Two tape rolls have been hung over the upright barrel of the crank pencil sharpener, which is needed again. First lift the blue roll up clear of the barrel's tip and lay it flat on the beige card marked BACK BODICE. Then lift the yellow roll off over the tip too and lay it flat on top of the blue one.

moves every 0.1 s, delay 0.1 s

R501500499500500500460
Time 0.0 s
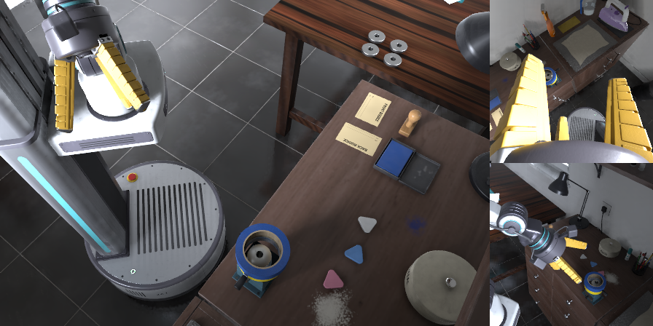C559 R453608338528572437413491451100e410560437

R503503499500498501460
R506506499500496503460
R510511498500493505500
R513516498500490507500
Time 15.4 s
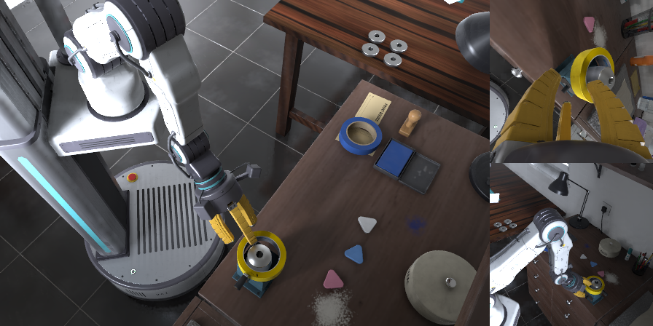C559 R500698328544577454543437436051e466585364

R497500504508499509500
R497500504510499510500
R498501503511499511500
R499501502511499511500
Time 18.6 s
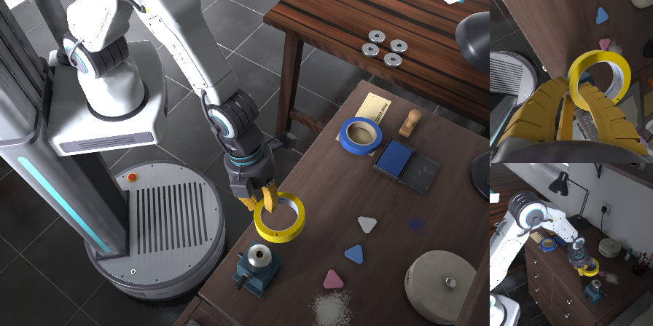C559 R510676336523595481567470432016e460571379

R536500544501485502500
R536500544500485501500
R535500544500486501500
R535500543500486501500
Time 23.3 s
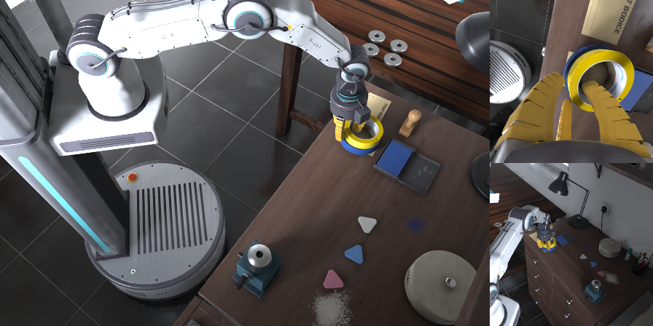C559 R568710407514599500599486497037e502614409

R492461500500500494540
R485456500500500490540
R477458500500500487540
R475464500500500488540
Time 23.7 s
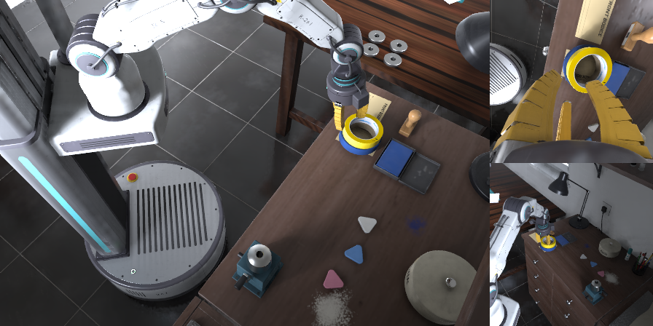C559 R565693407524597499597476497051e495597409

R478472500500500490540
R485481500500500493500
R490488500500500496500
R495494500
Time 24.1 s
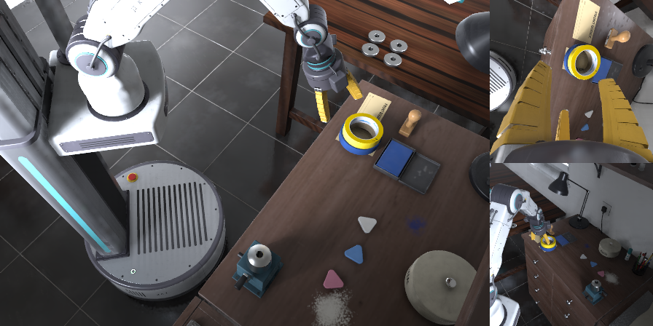C559 R556680407540592499592460497085e482580409

hold
R500500499500499500500
hold
R500500499500500500500
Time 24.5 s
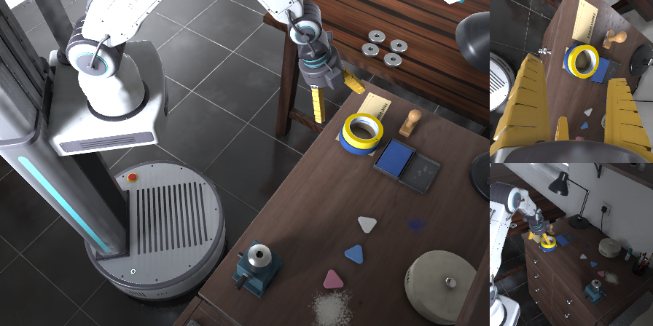C559 R555679408541591499591459498100e480579409

hold
hold
R501501500
hold
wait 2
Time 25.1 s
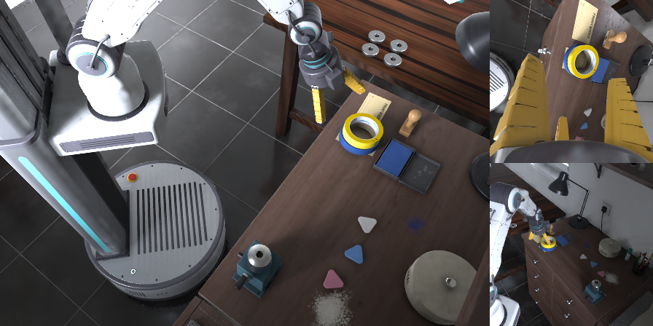C559 R555679408541591499591459498100e480579409

hold
hold
hold
hold
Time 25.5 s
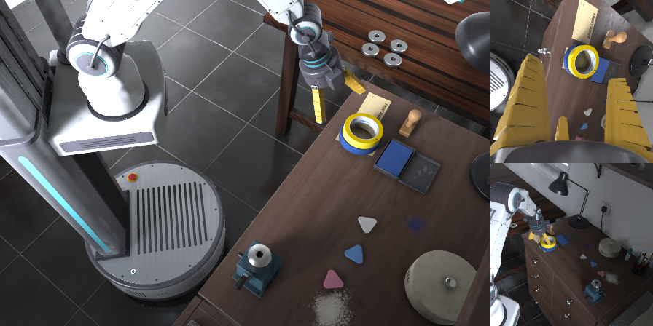C559 R555679408541591499591459498100e480579409

hold
hold
hold
hold
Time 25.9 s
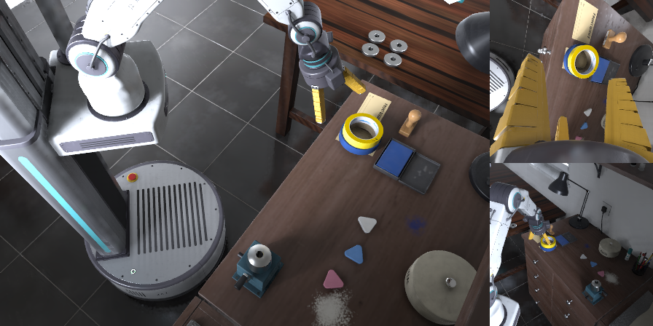C559 R555679408541591499591459498100e480579409

done
